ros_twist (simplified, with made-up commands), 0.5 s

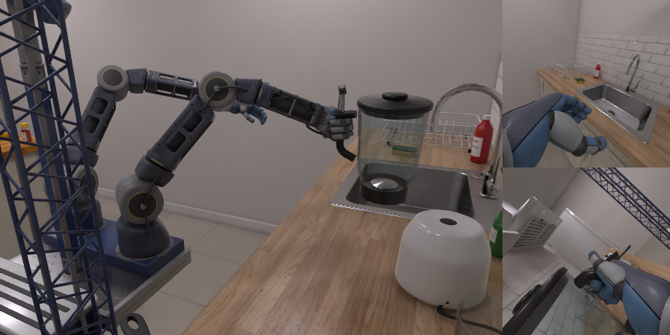R 320 -692 322, -47 -86 20, -88 47 -8, 0, tips 46 84 65, 18 37 60, 4 36 53, -10 38 53. L 693 -267 230, -33 -78 -53, -92 39 0, 43, tips 13 -11 104, 18 -67 105, 3 -67 105, -10 -68 102. Camera -488 -830 491, 85 43 -32, 44 -90 -2

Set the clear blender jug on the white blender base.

right_twist: {linear: {x: -0.109, y: -0.157, z: 0.063}, angular: {x: 0.00, y: 0.00, z: 0.00}}
right_gripper: {position: 0.000}
right_thumb: {thumb_x: 0.000, thumb_y: 0.000, thumb_z: 0.000}
right_index: {index_x: 0.001, index_y: -0.001, index_z: -0.006}
right_middle: {middle_x: 0.000, middle_y: -0.002, middle_z: -0.004}
right_ring: {ring_x: 0.000, ring_y: -0.001, ring_z: -0.002}
left_twist: {linear: {x: 0.000, y: 0.000, z: 0.000}, angular: {x: 0.00, y: 0.00, z: 0.00}}
left_gripper: {position: 0.044}
left_thumb: {thumb_x: 0.000, thumb_y: 0.000, thumb_z: 0.000}
left_index: {index_x: 0.000, index_y: 0.000, index_z: 0.000}
left_middle: {middle_x: 0.000, middle_y: 0.000, middle_z: 0.000}
left_ring: {ring_x: 0.000, ring_y: 0.000, ring_z: 0.000}
